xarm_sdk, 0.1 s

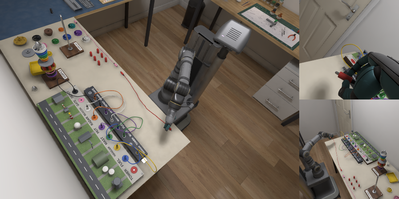R 391 251 109, 19 16 -97, 92 33 23, 3, tips 15 28 90, 15 48 91, 6 38 54. Base. Camera 805 411 987, -43 -33 -84, -75 65 13
arm.set_servo_cartesian([391.2, 250.8, 108.5, 166.5, -5.1, 110.9])
arm.set_gripper_position(27)
arm.move_thumb(15.2, 27.5, 90.2)
arm.move_index(15.5, 47.8, 91.4)
arm.move_middle(5.7, 37.5, 53.9)
base.move(0.0, 0.0, 0.0)

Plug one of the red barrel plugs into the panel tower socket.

arm.set_servo_cartesian([424.8, 234.7, 118.4, 165.0, 5.8, 115.4])
arm.set_gripper_position(0)
arm.move_thumb(16.1, 32.5, 88.2)
arm.move_index(16.5, 44.6, 89.9)
arm.move_middle(5.7, 37.5, 52.9)
